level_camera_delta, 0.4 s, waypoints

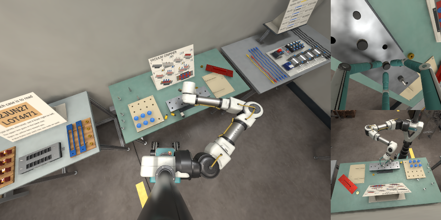R 234 865 465, 31 91 29, 66 -42 62, 24, tips 0 -17 199, 17 9 199, -17 9 198. Base. Camera 958, 0 93 36, 100 0 0

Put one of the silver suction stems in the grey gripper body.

R450470499497498502509t500493500i503503500m497502501 B500500500
